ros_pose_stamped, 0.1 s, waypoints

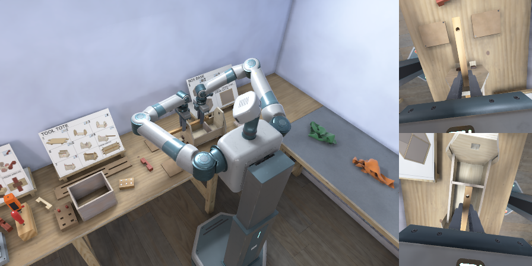R 592 -98 1040, 0 0 -100, -100 3 0, 17. L 595 42 1042, 0 0 -100, 100 -3 0, 17. Base. Camera -550 711 2342, 57 -40 -71, -55 -83 3
right_pose: {position: {x: 0.5920, y: -0.0975, z: 1.0398}, orientation: {x: 0.696, y: -0.718, z: 0.000, w: 0.002}}
right_gripper: {position: 0.0172}
left_pose: {position: {x: 0.5953, y: 0.0422, z: 1.0424}, orientation: {x: -0.716, y: -0.698, z: -0.001, w: 0.002}}
left_gripper: {position: 0.0172}
base: {forward: 0.0000, left: 0.0000, turn_left: 0.000}

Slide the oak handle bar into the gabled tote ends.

right_pose: {position: {x: 0.5927, y: -0.0971, z: 1.0408}, orientation: {x: 0.697, y: -0.718, z: -0.001, w: -0.002}}
right_gripper: {position: 0.0002}
left_pose: {position: {x: 0.5951, y: 0.0422, z: 1.0424}, orientation: {x: -0.717, y: -0.697, z: -0.002, w: 0.001}}
left_gripper: {position: 0.0342}
base: {forward: 0.0000, left: -0.0008, turn_left: 0.000}
